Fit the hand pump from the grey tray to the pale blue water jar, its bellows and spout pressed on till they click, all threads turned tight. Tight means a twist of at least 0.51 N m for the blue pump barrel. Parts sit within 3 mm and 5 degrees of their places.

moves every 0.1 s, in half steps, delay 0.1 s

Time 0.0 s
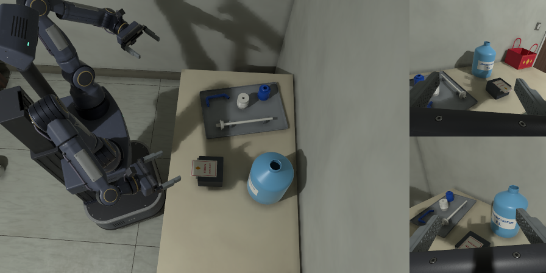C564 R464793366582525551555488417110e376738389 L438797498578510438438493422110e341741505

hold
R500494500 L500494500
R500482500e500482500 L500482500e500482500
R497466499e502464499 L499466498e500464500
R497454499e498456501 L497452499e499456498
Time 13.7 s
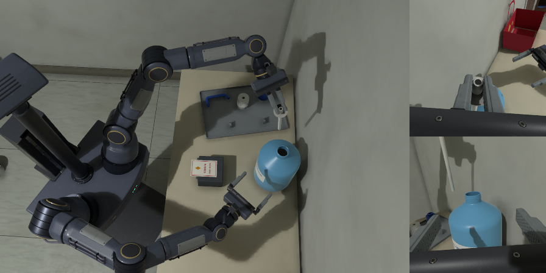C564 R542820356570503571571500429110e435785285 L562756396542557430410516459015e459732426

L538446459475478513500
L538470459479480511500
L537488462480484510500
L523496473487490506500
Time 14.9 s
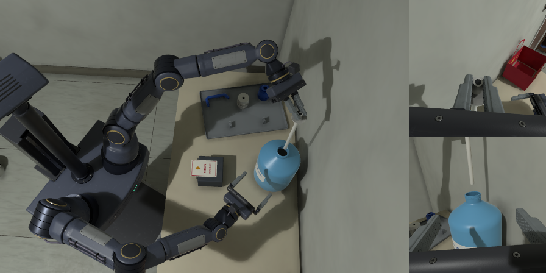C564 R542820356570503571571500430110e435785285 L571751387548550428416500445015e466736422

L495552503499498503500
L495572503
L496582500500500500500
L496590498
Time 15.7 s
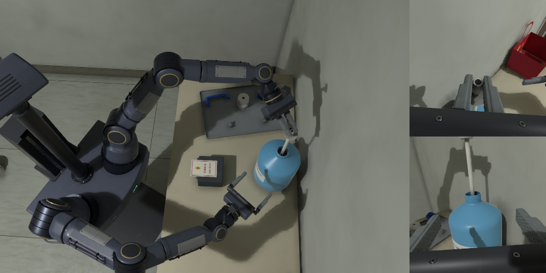C564 R542820356570503571571500430110e435785285 L571790387547550427417499445015e467737426

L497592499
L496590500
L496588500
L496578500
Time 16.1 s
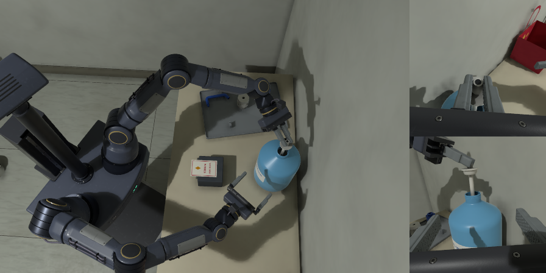C564 R542820356570503571571500430110e435785285 L571808388547550428417499445015e472743427

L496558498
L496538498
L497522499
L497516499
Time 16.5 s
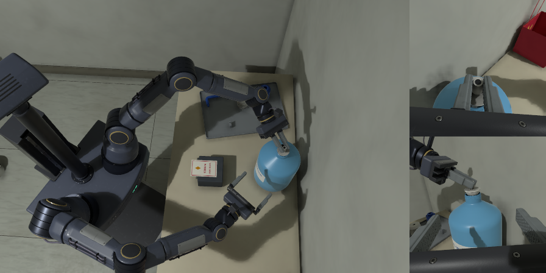C564 R542820356570503571571500430110e435785285 L571819387547550428417499445015e476747428

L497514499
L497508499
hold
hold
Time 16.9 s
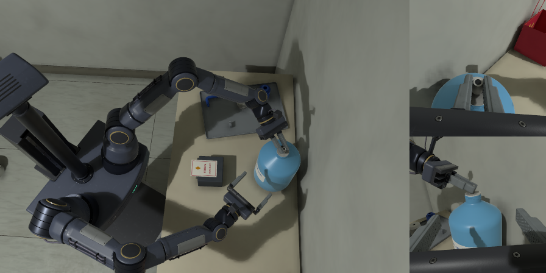C564 R542820356570503571571500430110e435785285 L571820387547550427417499445015e477748429

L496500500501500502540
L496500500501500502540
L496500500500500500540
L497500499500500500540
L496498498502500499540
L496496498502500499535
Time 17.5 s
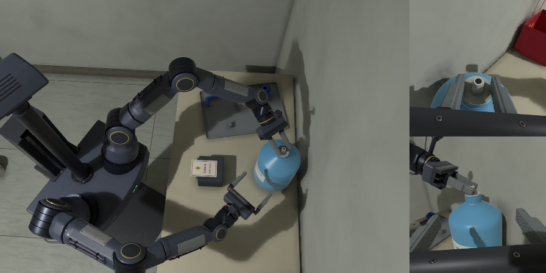C564 R542820356570503571571500430110e435785285 L571821387548550428417499445052e477748429

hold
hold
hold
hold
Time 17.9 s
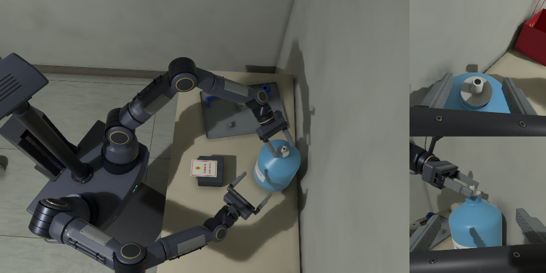C564 R542820356570503571571500430110e435785285 L571820387548550428417499445072e477748429

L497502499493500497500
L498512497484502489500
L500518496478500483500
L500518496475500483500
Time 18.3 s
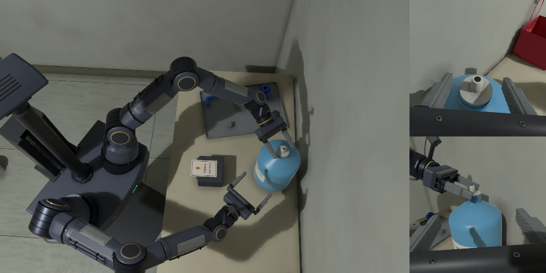C564 R542820356570503571571500430110e435785285 L571823387550539423416499445072e479752433

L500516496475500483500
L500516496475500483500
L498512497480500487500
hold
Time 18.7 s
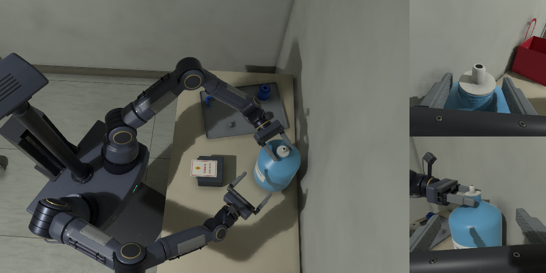C564 R542820356570503571571500430110e435785285 L572827386554518418416499445072e483762439

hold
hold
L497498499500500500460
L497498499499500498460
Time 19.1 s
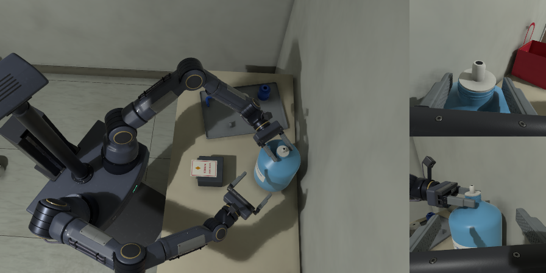C564 R542820356570503571571500430110e435785285 L572827386554518418416500445072e483762439

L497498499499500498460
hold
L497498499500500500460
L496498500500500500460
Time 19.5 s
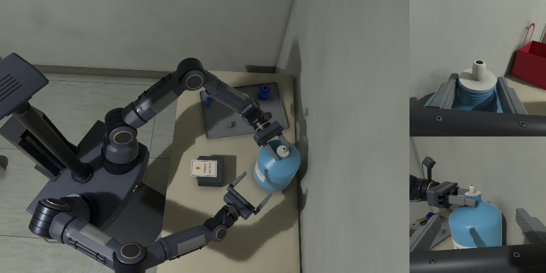C564 R542820356570503571571500430110e435785285 L572827386554517418416500445051e483763439

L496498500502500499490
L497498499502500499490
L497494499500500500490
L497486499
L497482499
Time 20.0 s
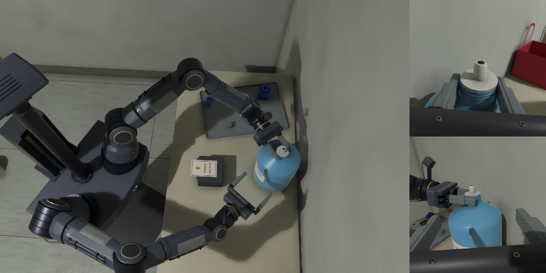C564 R543820356570503571571500430110e435785285 L572827386554517418416499445050e483762439

hold
hold
L497494499
hold
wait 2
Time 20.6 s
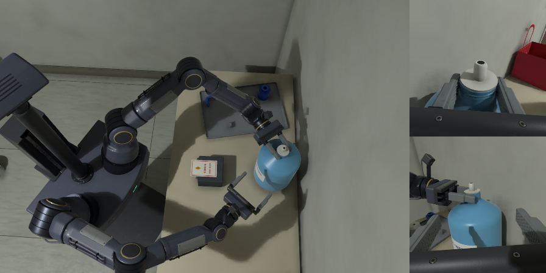C564 R542820356570503571571500430110e435785285 L572825386554517418416500445050e482761439

hold
hold
L496494498
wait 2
L496496500
hold
L494496499
L484496494
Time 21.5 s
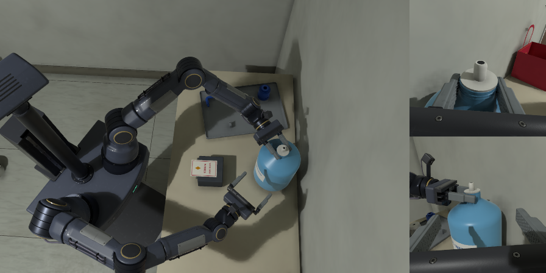C564 R542820356570503571571500430110e435785285 L571825386554517418416500445050e482761439

L472494489
L466494488
L466496488
L470498491
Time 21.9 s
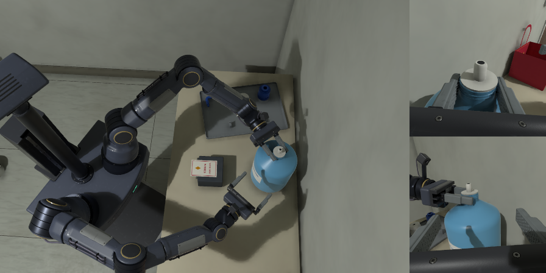C564 R542820356570503571571500430110e435785285 L565825384554517418417500445050e479758440

L476498492
L482500495
L488504496
L493506497
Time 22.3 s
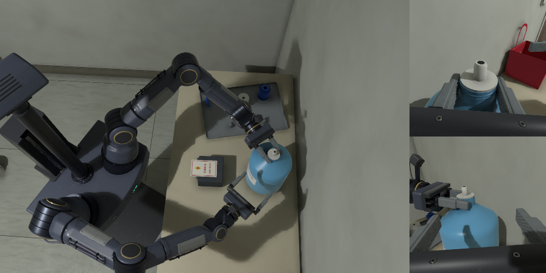C564 R542820356570503571571500430110e435785285 L562826383554517418417500445050e479757440

L496506498
hold
hold
L496498500
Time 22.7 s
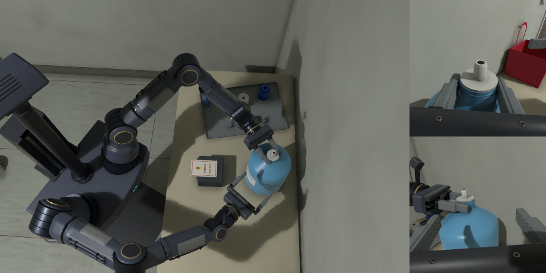C564 R542820356570503571571500430110e435785285 L562827382554517418416500445050e479758441

L497500499500500500522
hold
hold
hold
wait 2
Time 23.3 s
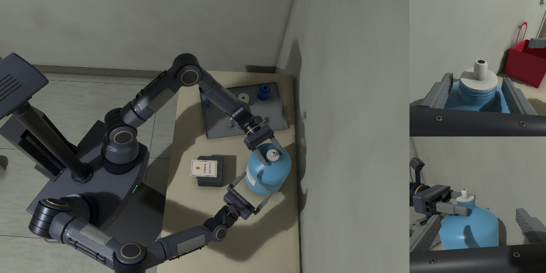C564 R542820356570503571571500430110e435785285 L562827382554517418416500445072e479758441

R498498504498500501500 L493494504
R506504520496502505500 L480478525
R513508539493504507500 L469462548501498502514
R516512551491504508500 L469460574503490505500
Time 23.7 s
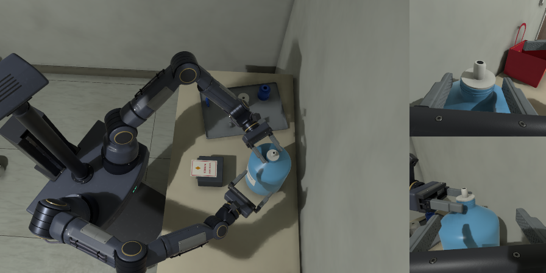C564 R545821362571509570570500428110e437784289 L558822390555518419418499443074e475753442

R518512550492502510500 L479472589504484510500
R520512549492504510500 L494496594506476513500
R520512549491504508500 L507518593505470516500
R519516545493504507500 L509532589506468517500
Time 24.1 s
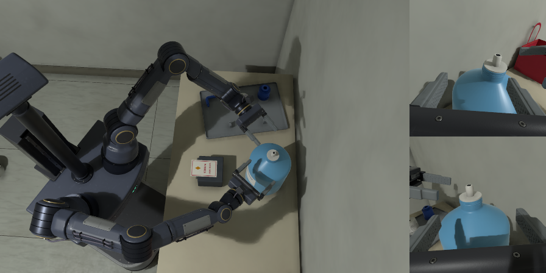C564 R550824373572518567568500427110e441783302 L557823411568527432430493429086e468747445

R519516540494502506500 L508542587506468517500
R514514534496502505500 L507548586506468517500
R511512524 L508550583506470517500
R512514519498500501500 L507548581506470517500
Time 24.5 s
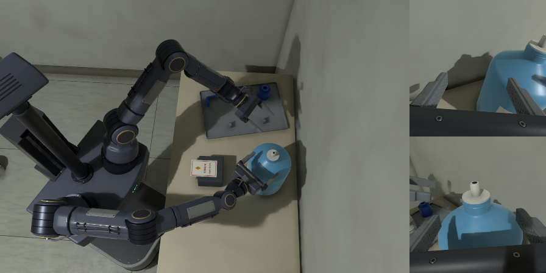C564 R554828380572522566567500426110e444785312 L559834430577540450450489414086e467748447

R514518517 L504548585507468519500
R514516517 L505550587507466519500
R510516512 L505548587508468516500
R505508508 L504548585508468516500
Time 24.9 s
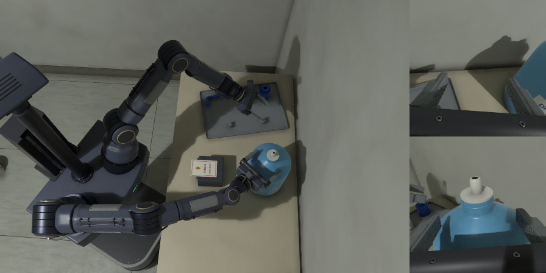C564 R557832383571523566568500427110e445790320 L561844446580552469471488405086e469751449

L503548586507468519500
L503548586507468519500
L502548584506468517500
R496498498 L502548584506468517500
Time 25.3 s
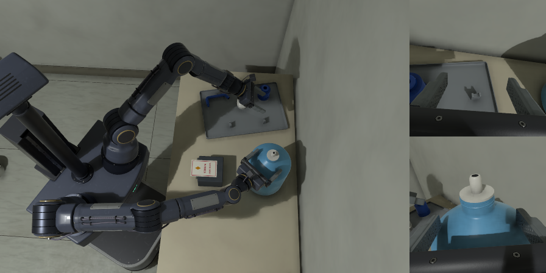C564 R557832383572522566568500426110e445791321 L562856466576564492497490401086e473756450

L500546583508468516500
L500546583508468516500e532540491
L499544581506470517500
L500538571507474515500
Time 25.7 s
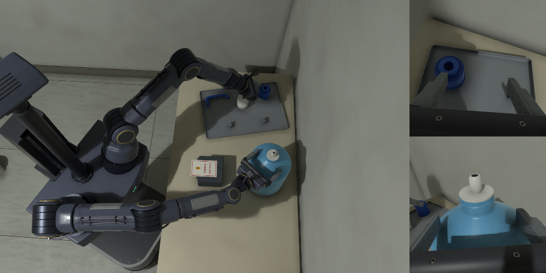C564 R557832383572522566568500426110e445791321 L563868487565575514524497403086e479765448

L499528555505478511500
L498512527503488505500
L497502507
hold
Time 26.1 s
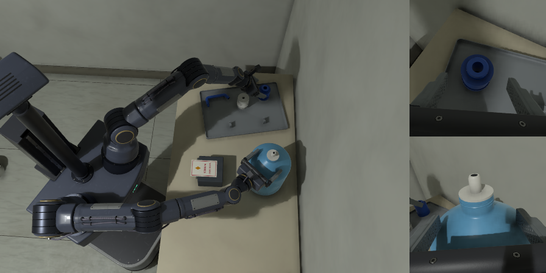C564 R557832383572522566568500426110e445791321 L563871492561576520531500405086e484770445

hold
L508520502
L520542506
L525548510
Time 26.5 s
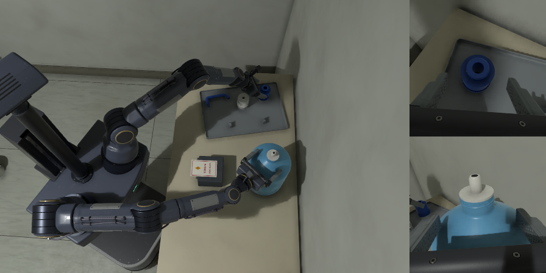C564 R557833383572522566568500426110e445791321 L566877493561577520531500405086e486775445

L525538510500500500500
L523532507
L522526505
L512516504
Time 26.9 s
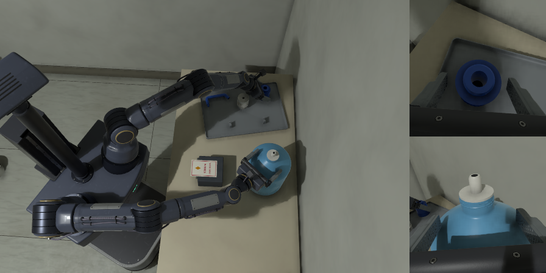C564 R557832383572522566568500426110e445791321 L571884495561577520531500405086e490788443

hold
hold
L496496498500498500460
L497498499500500500460
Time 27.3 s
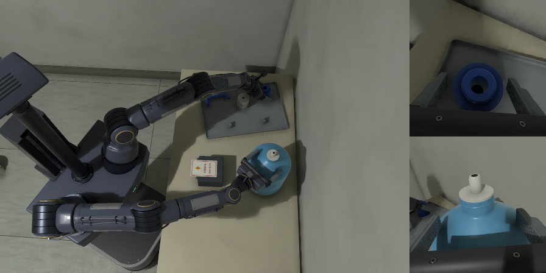C564 R557832383572522566568500426110e445791321 L572885495561577520531500405086e490789443

L497498499500500500460
hold
L496496498500500500460
L496496498500500500460
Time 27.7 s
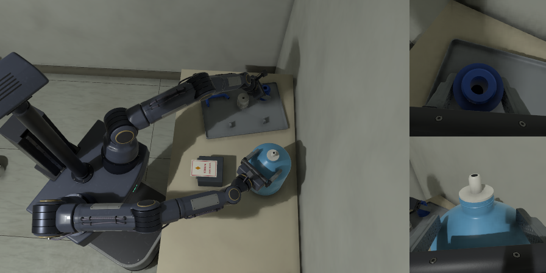C564 R557832383572522566568500426110e445791321 L572885495560577520531500405057e491789443

L497496499500500500490
L497496499500500500490
L497498499502500499490
hold
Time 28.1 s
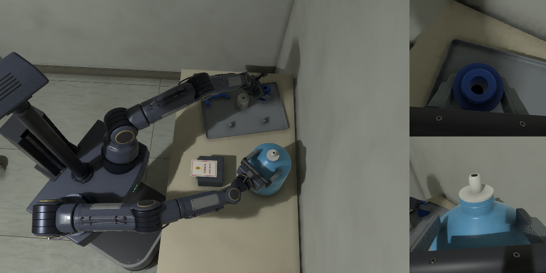C564 R557832383572522566568500426110e445791321 L572885495561577520531500405057e491789443

hold
hold
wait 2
R496500500 L496462490500502500500
L496428479500506500500
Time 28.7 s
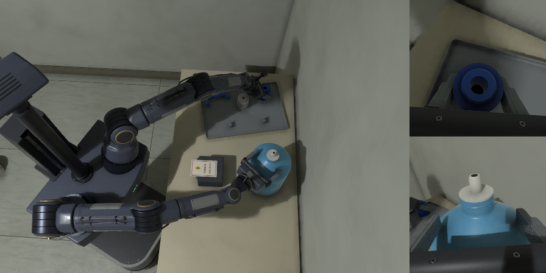C564 R557833383572523566568500426110e445791321 L572882494561577520531501405057e490787443

R494500499 L495412456500514500500
R496502498 L492420432500522500500
R496504498 L492422417500526500500
R494504499 L492428413498528501500
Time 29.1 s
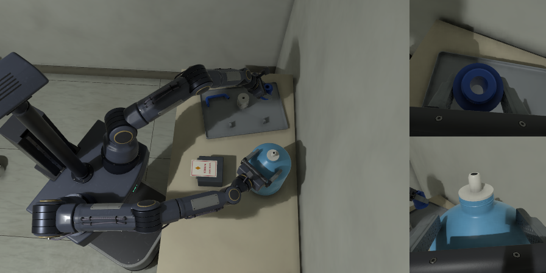C564 R557833383572522566568500426110e445792321 L571863479563577510514501401057e486768438

R494506499 L492430413498528501500
L489428412500528500500
R494508502 L489428412500530500500
R494510502 L491428411500530500500
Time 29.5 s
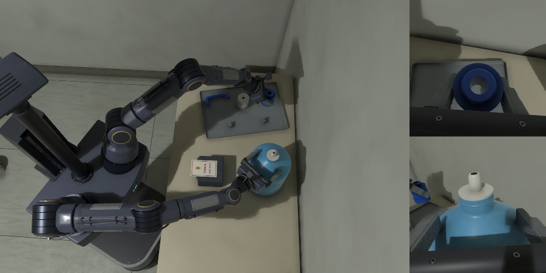C564 R557833383572521566568500426110e445792321 L569849462564577497495501400057e480754433

R494512502 L491428411500528500500
R494514502 L492430413498528501500
R494516502 L491426411498530501500
L490428414500528500500
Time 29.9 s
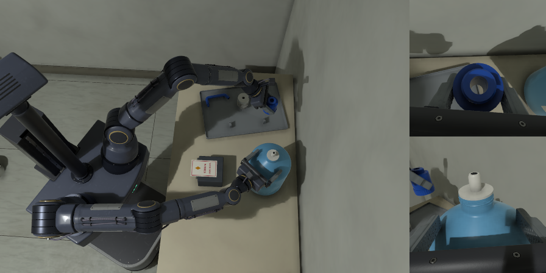C564 R557833383572521566568500426110e445793321 L568834443562577483474500404057e473743427

R494518502 L491428411500528500500
L489430412500528500500
L490430414500528500500
L489428412498528501500
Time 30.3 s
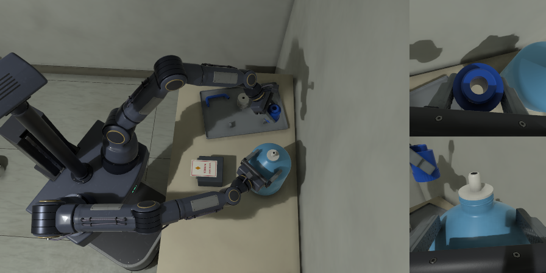C564 R557833383572520566568500426110e446793321 L566819423557577471454501411057e466736422

L490426414498528501500
L489430412499528498500
L489438408499532498500
L487452402500534500500
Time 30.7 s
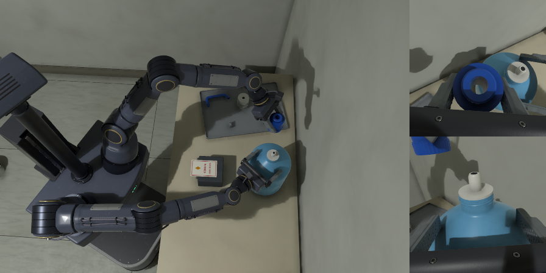C564 R557833383572520566568500426110e446793321 L564803401548577457433500426057e462732418

L486486404500534500500
L487518409500534500500
L490534433498526501500
L491536456498518501500
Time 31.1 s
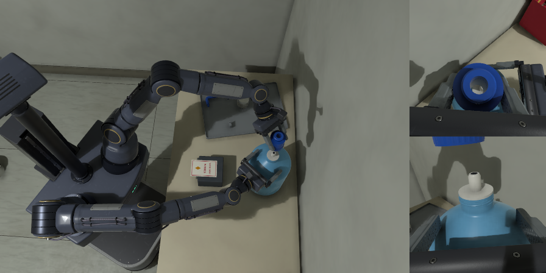C564 R557833383572520566568500426110e446793321 L562807384536577448418500443057e466735414

L492524477499510498500
hold
hold
hold
